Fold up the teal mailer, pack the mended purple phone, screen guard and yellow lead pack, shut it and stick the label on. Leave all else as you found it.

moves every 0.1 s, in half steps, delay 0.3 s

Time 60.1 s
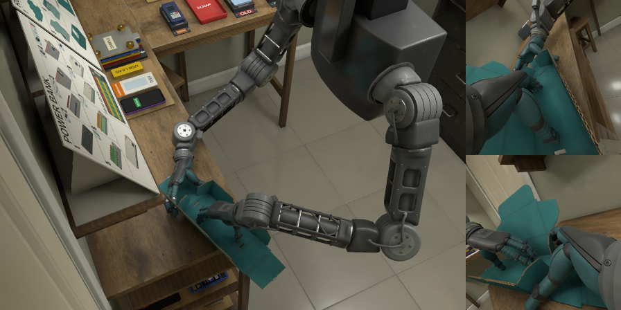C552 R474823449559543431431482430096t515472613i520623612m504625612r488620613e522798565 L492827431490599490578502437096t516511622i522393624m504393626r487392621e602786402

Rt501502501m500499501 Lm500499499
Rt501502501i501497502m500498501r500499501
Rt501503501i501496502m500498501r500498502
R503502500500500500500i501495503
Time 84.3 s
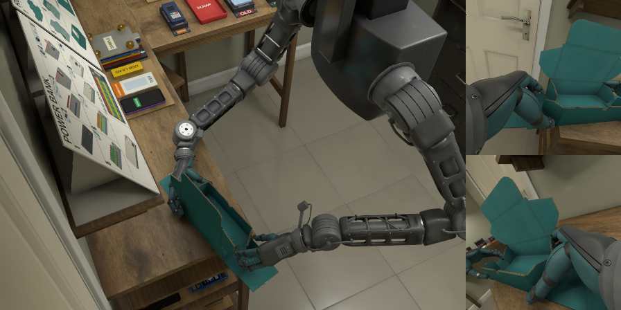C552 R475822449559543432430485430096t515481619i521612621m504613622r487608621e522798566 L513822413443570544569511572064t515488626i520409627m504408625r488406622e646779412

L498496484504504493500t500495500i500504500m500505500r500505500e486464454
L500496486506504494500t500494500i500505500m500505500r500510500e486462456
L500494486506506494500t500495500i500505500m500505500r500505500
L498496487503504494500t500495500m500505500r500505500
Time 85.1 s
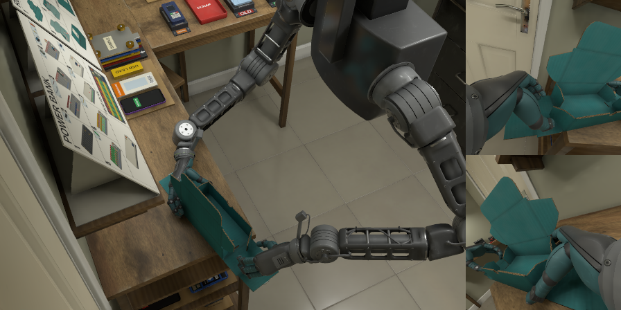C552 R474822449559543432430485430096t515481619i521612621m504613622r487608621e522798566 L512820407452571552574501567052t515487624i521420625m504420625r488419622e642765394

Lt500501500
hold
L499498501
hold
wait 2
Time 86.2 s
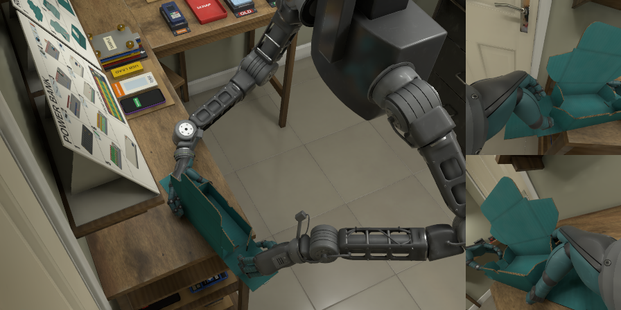C552 R474822449559543432430485430096t515481619i521612621m504613622r487608621e522798566 L512820407453571552574500567049t515485624i521421625m504421625r488421622e642765394

Le502552558
Le498552565
L500500500e493552568
Le487552571
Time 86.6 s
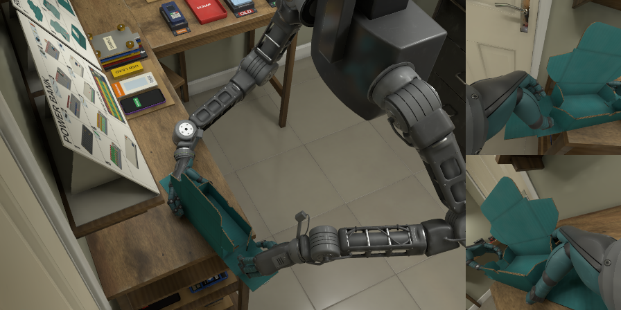C552 R474822449559543432430485430096t515481619i521612621m504613622r487608621e522798566 L512820407453571553574500567049t515485624i521421625m504421625r488421622e643774404

L500500497e482550574
Le475548578
Le470544580
L501502501e476530557
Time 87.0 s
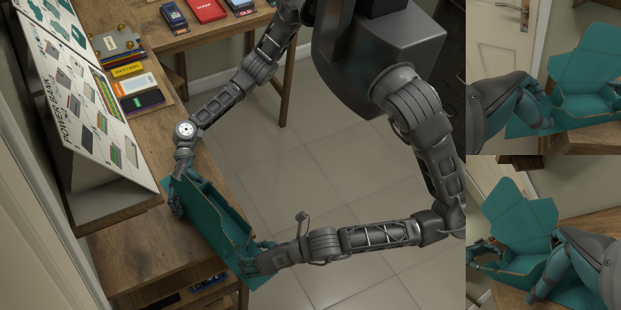C552 R474822449559543432430485430096t515481619i521612621m504613622r487608621e522798566 L512820408453571553574500567049t515485624i521421625m504421625r488421622e642785419

hold
hold
L500498497
hold
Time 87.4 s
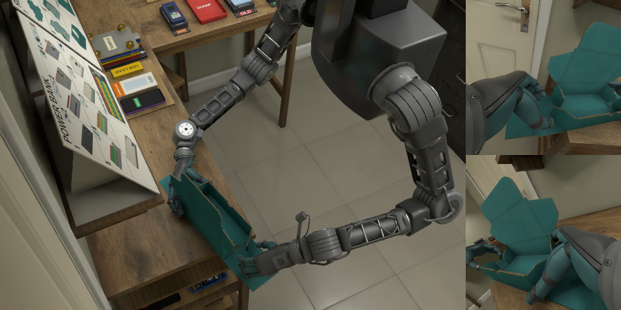C552 R474822449559543432430485430096t515481619i521612621m504613622r487608621e522798566 L512820408453571553575500567049t515485624i521421625m504421625r488421622e637794434

L497500500
L482502505506504506500
L462504511512508511500
L455504521514506511500
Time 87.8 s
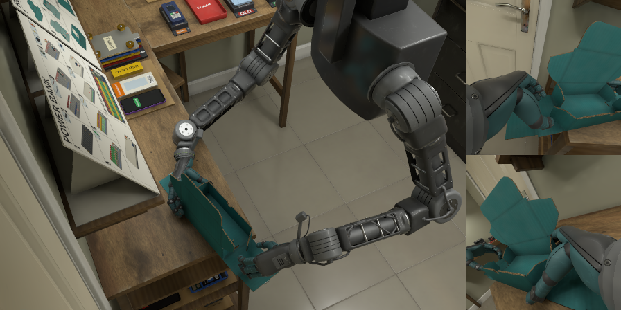C552 R474822449559543432430485430096t515481619i521612621m504613622r487608621e522798566 L512820407453571553575500567049t515485624i521421625m504421625r488421622e636794434

L462504530513502510500
L471504536509500508500
L474502536507500507500
L472502537507502504500
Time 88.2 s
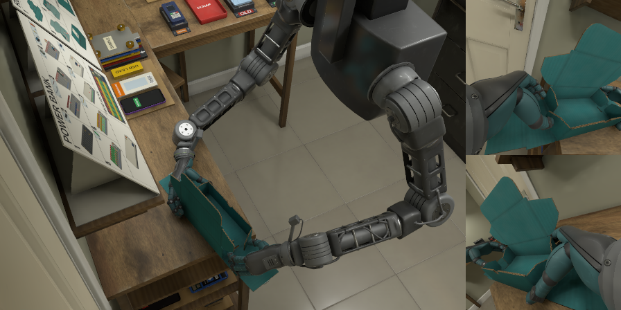C552 R474822449559543432430485430096t515481619i521612621m504613622r487608621e522798566 L505820411451563560577500564049t515485624i521421625m504421625r488421622e632796432

L472500534506500506500
L479500524504500504500
hold
hold
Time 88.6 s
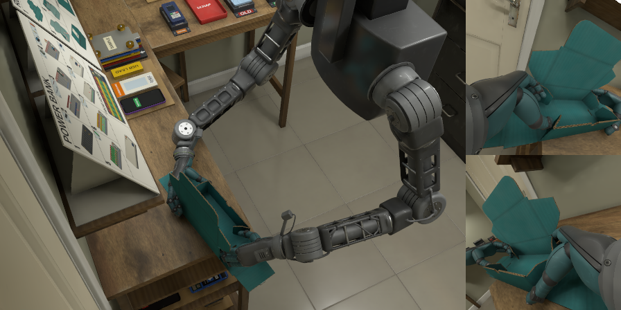C552 R474822450559543431430485430096t515481619i520613620m504613622r487608621e521798567 L499820418448557563577500564047t514484624i521423625m504422625r488421622e628798436

Lt502502500m500497500
hold
Lt502503501m500496501
Lm501496501
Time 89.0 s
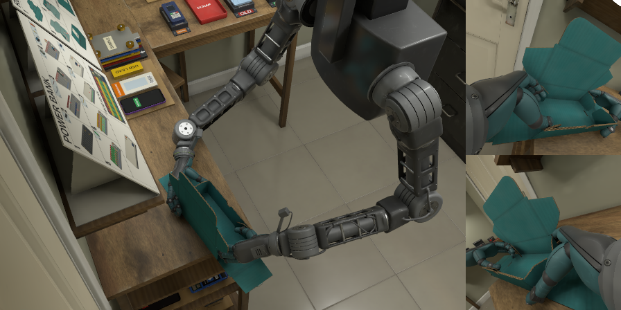C552 R474822449559543431430485431096t515480619i520614619m504613622r487608621e522798567 L497820420447556564577500564046t514484624i521422625m504423625r488421622e626799437

L500500503
Lt500503500
hold
hold
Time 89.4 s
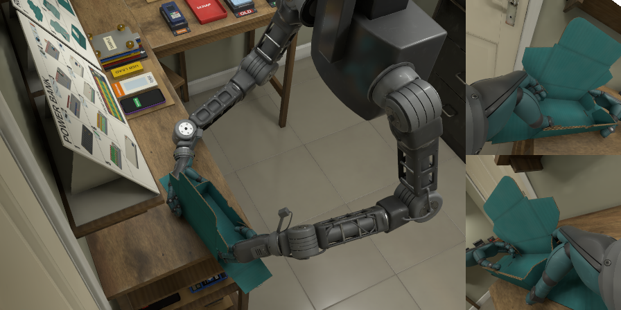C552 R474822449559543431430485431096t515480619i521614619m504613622r487608621e522798567 L497820420447556564577500564048t516485625i521421625m504422625r488421622e626799437

L510500484500504500500
L526498458500506500500m501496500
L538496437496508501500e522482460
L544494437496510504500t499504500i500497500m500497500r500497500e523482464
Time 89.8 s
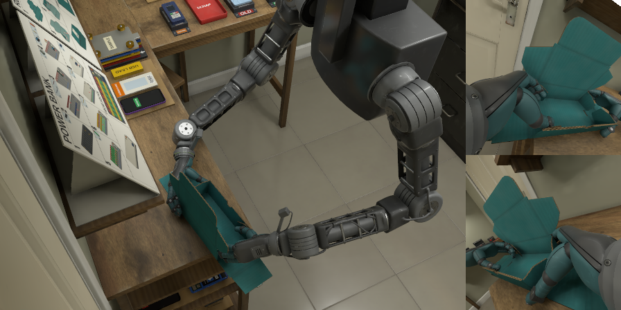C552 R474822449559543431430485431096t515480619i521614620m504613622r487608621e522798567 L498820420447556564577500564048t516485625i521421625m504422626r488421622e626799437

L547494448488516519500t499502500m499499500e525484477
L550494459475522534500t500502500i500496500m499499500r500496500e523492500
L552494464468526542500t500502500i500496500m500498500r500496500e509502517
Ri500499501 L550494468467528543500m500498500
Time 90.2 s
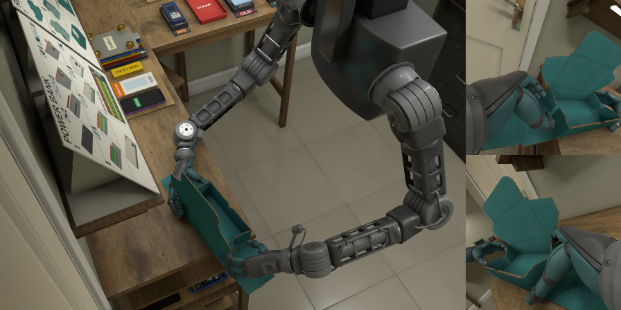C552 R475822449559543432430485430096t515481619i521612620m504613622r487608621e522798566 L506819408450556566581504558055t515488625i521420625m505418626r488419622e630796430

Rt500501500 L547494465463530542500t500504500i500496500m500496500r500496500
Rt500499500i500500499 L546498464460530539500t500503500i500498500m500498500r500498500
Rt500497498i500502498m500503498r500503498 L543502461455530532500t500505500i500495500m500495500r500495500
L542506460451528525500i500497500m500497500r500497500
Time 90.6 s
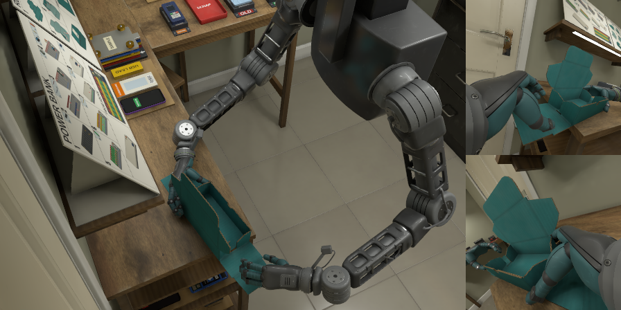C552 R474822449559543432430485430096t515481619i521613620m504613622r487608621e522798566 L517818400445555564584541537060t515490625i521416625m504416626r488415622e633795432

Rr500502499 L539508457447526518500t500505500i500495500m500495500r500495500
L536510457445526514500
L536514460446526512500t500505500i500495500m500495500r500495500
L533512460446526512500
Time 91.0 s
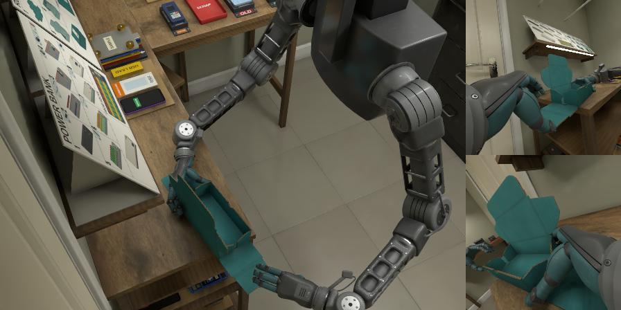C552 R474822449559543432430485430096t516478617i521615618m504615620r487610620e522798566 L526819391445563555575566500069t515495625i521411625m504411626r488410622e629795427

Rt501500500 L525508471461518509500
hold
hold
hold
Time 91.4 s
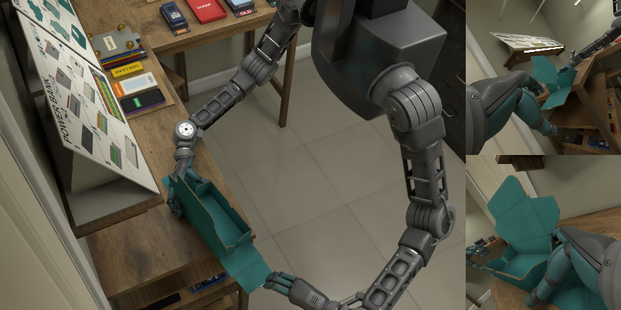C552 R474822449559543432430485430096t516478617i521615618m504616620r487610620e522798566 L534822382446576538565565461080t515501625i521406625m504406626r488405622e629792419

Ri500499501 L500500500500500500500
Rt501501500
L501516499503500503500
L505564491509500514500
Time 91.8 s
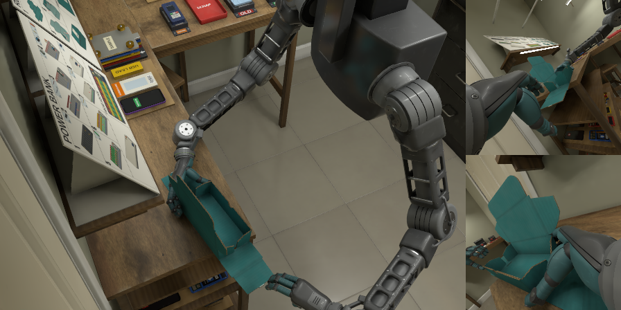C552 R474822449559543432430485430096t517477617i521615618m504616620r487610620e522798566 L534822381446576536564564458081t515501625i521405625m504406626r487405622e629791418

Rt499500500 L503600491515500522500
Rt500500501 L487596507513500518500
Rt500500501 L472566523507500510500
Rt501500500i500499500 L465526533
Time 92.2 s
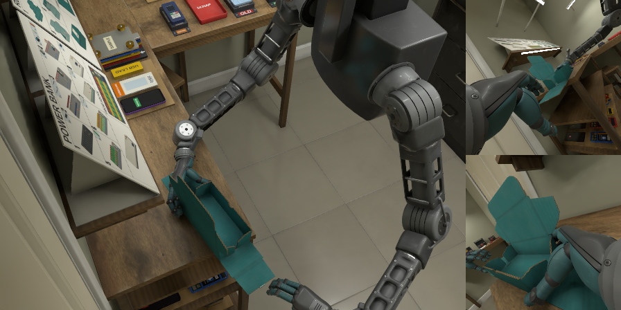C552 R475822449559543432430485430096t518478617i521615619m504616620r487610620e522798566 L535831380441571539559570461081t515501625i521405625m504406626r487405622e626792418

L468492533496498496500
L482466519493500490500
Rt501501500 L493450510491500489500e537494505
Ri501499500 L496444507491500495500m500497500e535494504
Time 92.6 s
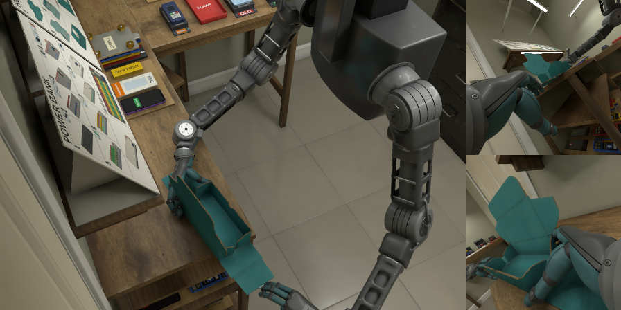C552 R474822449559543432430485430096t518477617i521615619m504616620r487610620e522798566 L529841385437565542554576464080t515501625i521405625m504407626r487405622e616796420

L493446510494502500500e523496505
L489448514497502503500m501497500e513498504
Rt497501501i500501500m500499500r500501499 L486450517496504504500
Rt497506503i500499501m500498501 L482452519496506504500
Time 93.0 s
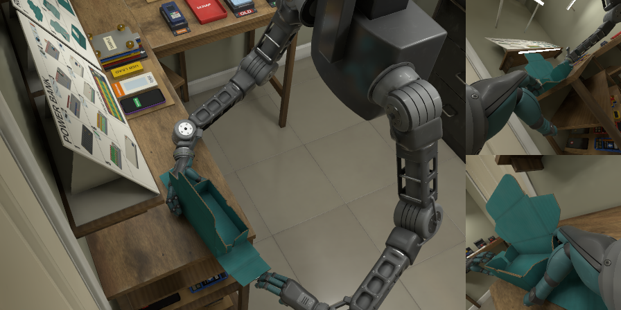C552 R474822449559543432430485430096t519478617i521615618m504616620r487610620e521798567 L527831387440570538558571460080t515501625i521406626m503407625r487405622e622795422

Ri500498501 L479454522496506504500m500498500
Rt501505502i500496502m500498501 L475460526496506504500
Rr500499501 L474464530496508504500
Rt502503501i499497502m500498501 L469468532496510504500
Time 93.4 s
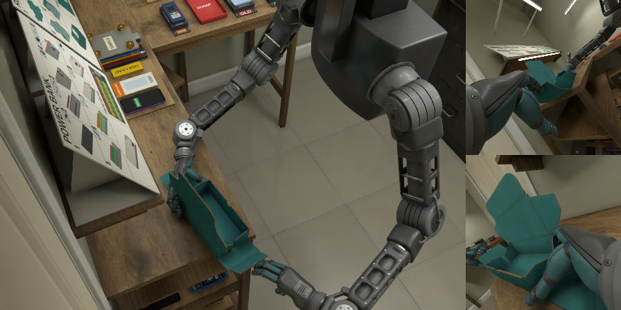C552 R474822449559543432430485430096t516479618i521616618m504614620r487611619e522798566 L524821391439569538554572457081t515501625i521406625m504405625r487405622e624795423

Rt501501501i499499501 L468472533496512504500
Rt500501500m499500500r500499501 L467478535496514504500m500501500
Rt499500500i500499500m500501500 L465484536496514501500
Ri501499500 L463490539494514497500
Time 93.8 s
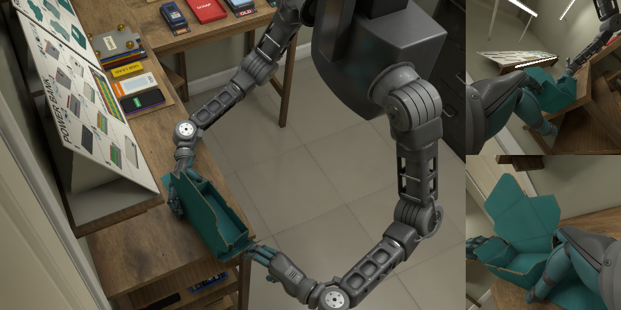C552 R475822449559543432430485430096t517482619i520614619m504612621r487610620e522798566 L518813397439569540549572451081t515501625i521406626m504404625r487405622e622795423

Rt500499500 L460494542493514496500i500496500
Ri501500501 L460498542489514492500
L461504543484514488500t500501500i500501500m500499500
Ri502498501 L460512547478514482500t500496501i500506501m500497500
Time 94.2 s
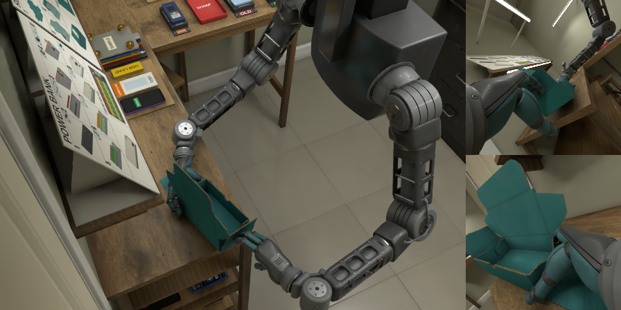C552 R474822450559543431430485430096t516481619i520615618m504613621r487610620e522798567 L511810405443570544543570444080t515501625i521406626m504407625r487405622e617796421

Rt501501500i503496502 L460520550473510476500t500488501i500512502m500501500r500503500
L464524549467504474500t501476499i501507500m500504499
L473528549467498474500t501477497i501503499m500501500r500501500
L480530544467496474500t500505499i501482500m500489503r500494500
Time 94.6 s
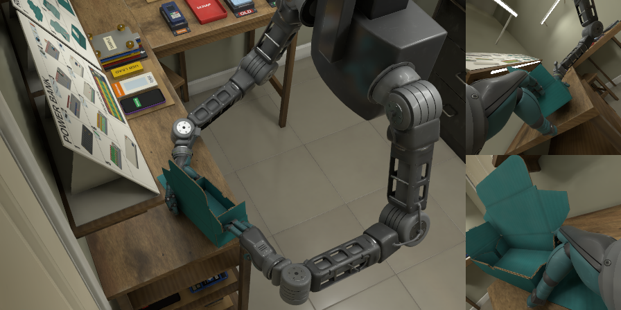C552 R472822451559542431429485431096t512477617i518618617m504613621r487610621e521798567 L504810412454579540543560432068t515499625i520418626m504414625r488409622e611794417

Rm500501500 L489532526467494474500t499507500i501478503m500499502r500506500
L497526506467494477500i501488500
R500500500501500501500 L501520499467494477500t500494500i500508500m500508500r500507500
R499500501 L508518494468494475500i500511500m500499500r500511500
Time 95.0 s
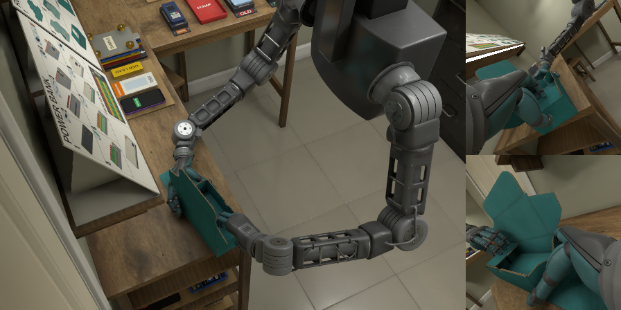C552 R474822449560542432431485430096t514479618i520616618m504613622r487610621e521798566 L500815419469593520552534422052t515485625i521419626m504416625r488413621e609792412

L510516493473496479500i500511500r500505500
Rt500499500m500502498r500507496 L507510493484498488500t500496500i500497500r500505500
Lt500496500r500503500
L501502499500500500500t500499499i500503499m500502499r500501500
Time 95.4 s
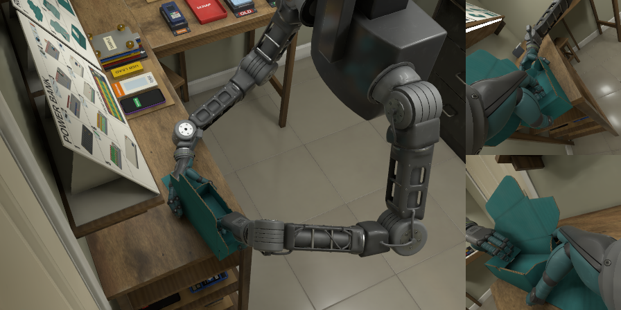C552 R474822449560543432431485430096t515480618i521615619m504614622r487610621e521798566 L501820418486599496559505419047t515482625i521422626m504419626r488425622e607790408

Lt500495499i500510499m500503499
Rr500500499 Lt500496499
Lt500495499m500502500
Lt500493499i500505500m500502500r500501500
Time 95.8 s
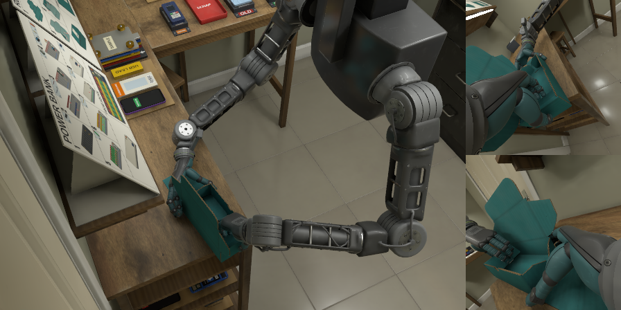C552 R474822449559543432431485430096t515479618i521615619m504616620r487616617e521798566 L502820417489599492559500420044t515479624i521422625m504418625r488427622e606789406

Lt500492499i500506500m500502500
Lt501491498i500507499m500502500r500502500
Lt501490498i500508499m500503500r500502500
Lt501489498i499508499m500503500r500502500
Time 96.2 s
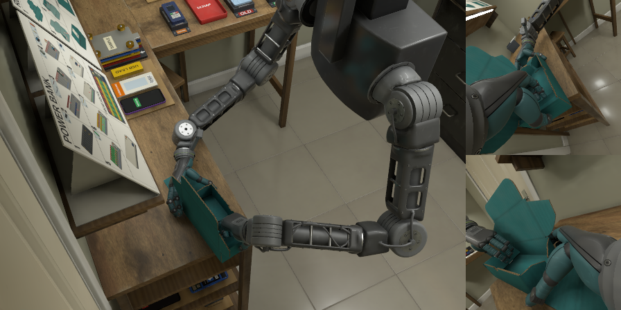C552 R474822449559543432431485430096t515478618i521615619m504616620r487616616e521798566 L502820417489599492559500420039t515478624i521425625m504421625r488427622e606789406

Lt501490498i499509499m500503500r500502500
Lt501489498i499510498m500504500r500502500
Lt501489498i500510498m500504500r500503500
Lt501488497i500510497m500504499r500503500
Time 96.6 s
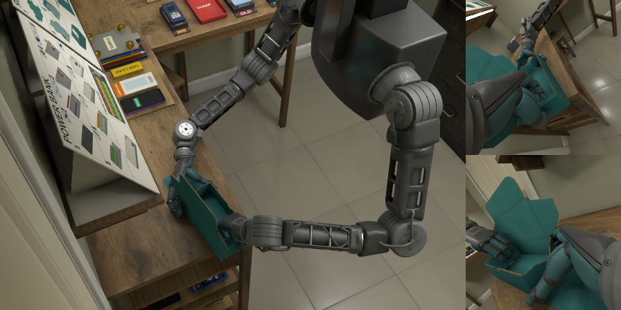C552 R474822449559543432431485430096t515478618i521615619m504616620r487616616e521798566 L502820417489599492559500420030t516472623i521430625m504424625r488430622e606789406

Lt500493498i500507498r500503500
Lt499496499i500506499m500502500r500503500
Lt499499500i500505500m500500501
L500498500t500493498i500507498m500501500
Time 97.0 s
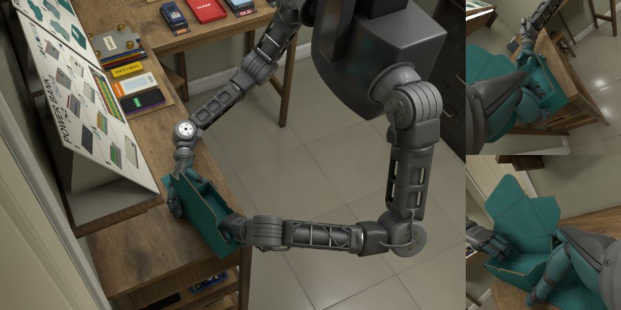C552 R474822449559543432431485430096t515478618i521615619m504616620r487616616e521798566 L502820417489599492559500420020t516466623i521434625m504429624r488433622e606789406

L503498500t501484494i500512496m500503499
Ri500501499 L504496499t501482494i500512496m500504499
L507496498t501481493i499514496m500504499r500501500
Lt501481493i499515495m500504499r500502500
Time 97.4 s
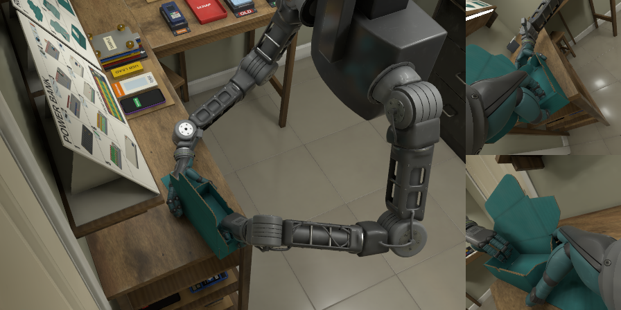C552 R474822449559543432431485430096t515478618i521615619m504616620r487616616e521798566 L502820417489599492559500420019t516467623i521435625m504430624r488435622e606789406

Lt501480493i499517495r500503500
Lt502479492i499518494m500503499r500505498
Ri500499501 Lt502478491i499519494m500504499r500505498
Rt500500499 Lt502476490i500521493m500504499
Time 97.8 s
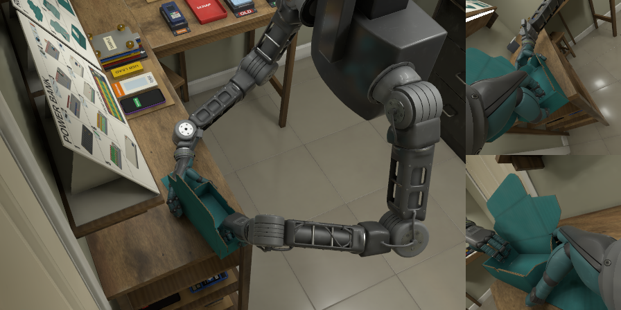C552 R475822449560543432431485430096t515478618i521616618m504616620r487616616e521798566 L503820416489599492560500420015t516465623i521435625m504434623r488436622e607789406

Lt502475489m500504499
Rt501500500
Rt497501500i501499501 Lt502473488i498521492
Rt498501500
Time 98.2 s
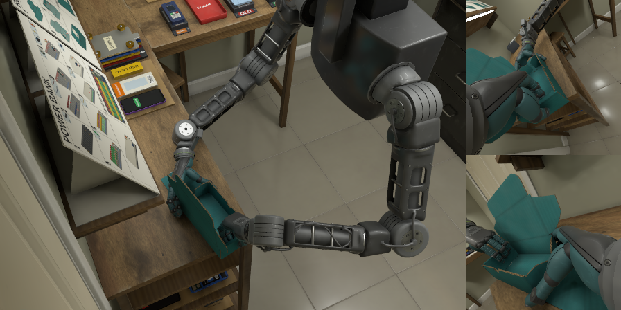C552 R474822449559543432431485430096t515478617i521616618m504616620r487616616e521798566 L503820416489599492559500420014t516465623i521436625m504436623r487438621e607788406

Rt500501500
Rt498501500
Ri500498500
Rt498501500
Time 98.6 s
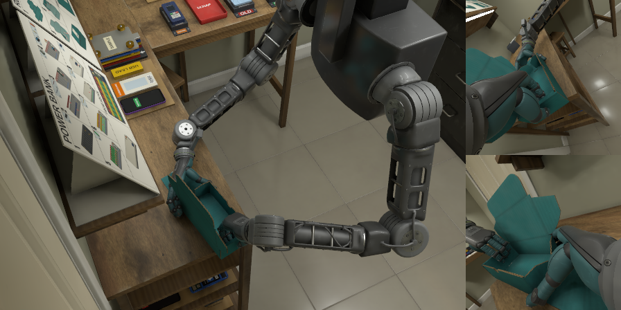C552 R474822449559543432430485430096t515478617i521616619m504616620r487616616e521798566 L503820416489599492559500420014t516465623i520437625m504436623r487438621e607788406

L500500500
Lt502476489
Rt503499500 Lt502475489i500519493m500503500
Rt500499500 L499500501
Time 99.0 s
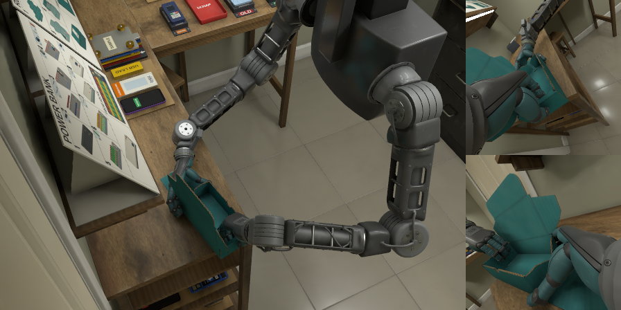C552 R474822449559543432430485430096t513479617i521614619m504616620r487616616e521798566 L503820416489599492559500420010t516463623i520439625m504438623r487439621e607788406

R501500504t504499500 L497500506t502478490m500503499r500502500
R500500523500504500500t504500500i500500501 L490500519500504500500
R499500544500510500500t500501500 L482502536500510500500
R497502561500512500500 L477502550500514500500t502477490i499518493r501503499
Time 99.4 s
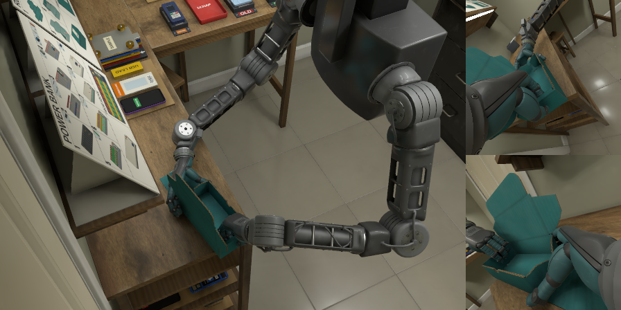C552 R474822449559543432430485430096t514478617i521615618m504616620r487616616e521798567 L503820416489599492559500420004t515460622i521441625m504440623r488440620e607788406

R496500571500514500500t497500500 L473500560500516500500
R496500579500516500500t501500501 L469500564500518500500
R496500585500518500500t497500500 L466500570500518500500
R497500589500518500500t500500501 L466500576500518500500
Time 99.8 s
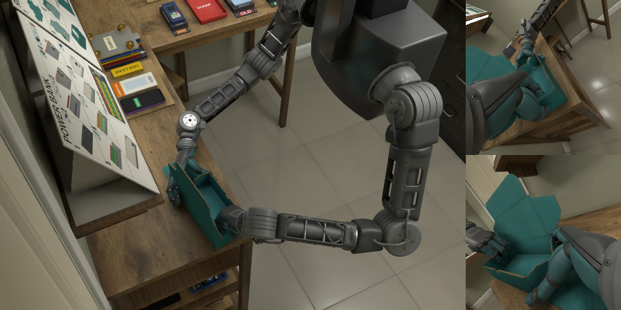C552 R473822460554543428425485435096t515479617i521616619m504616620r487616616e525799574 L499820424488599493553500415004t515460622i521442625m504440623r488441621e603789407

R497500592500518500500t502500500i501498500 L465500577500520500500
R496500591500518500500t502501500 L463500578500520500500e441508532
R497500589500520500500t505501500 L462500580500520500500
R496500588500520500500t503501500 L462500577500520500500
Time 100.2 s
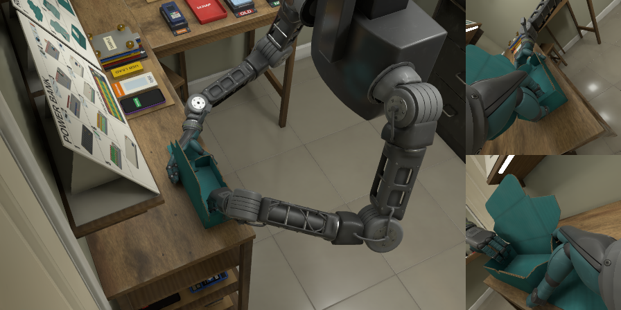C552 R472822478543543421417485447096t514478617i521616619m504616620r487616616e535798589 L492820439487599494541500409004t515461623i520442625m504440622r488441621e593791411

R496500582500518500500 L466500573501520501500
R497500575500516500500t502500500 L469500567501518501500
R498498568500514500500t501499500 L470500563500516500500
R498500559500512500500 L474500556500514500500e458486515
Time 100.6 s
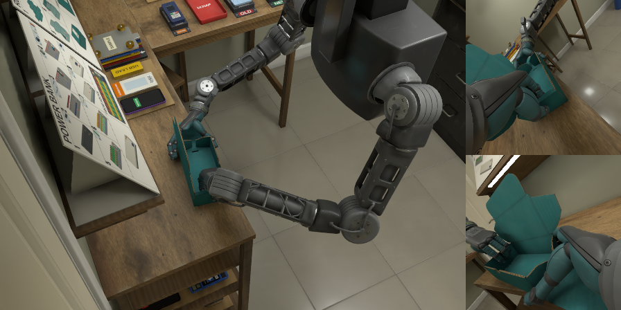C552 R470822497531543415410485460096t519479617i521615618m504616620r487616616e546795601 L484820456487599496527500404004t515461623i520442625m504440622r488441621e580791417

R498500545501510501500t501499500 L478498543500510500500e466482501
R500500523 L488498521e482488496
R500500506i500499501 L497500506
Rt496501500
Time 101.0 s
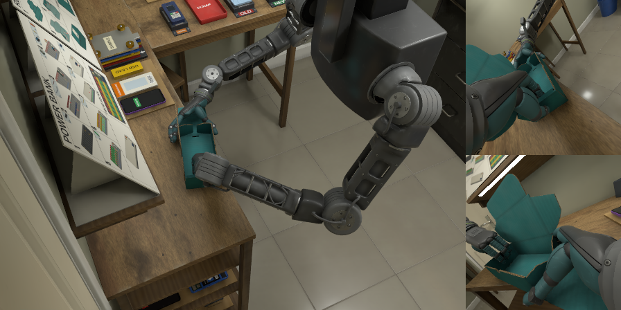C552 R469822512521543412406485470096t520478617i521615618m504616620r487616616e556791607 L478820469486599498515500401004t515461623i520442625m504440622r488441621e570790422

Rt497500500
Ri501499501 Lt501480492i500515494r500502499
Rt499500500 Lt501485494i500513495m500501500
Rt498501500 L501502501t500490497i499508497m501500500r500501500
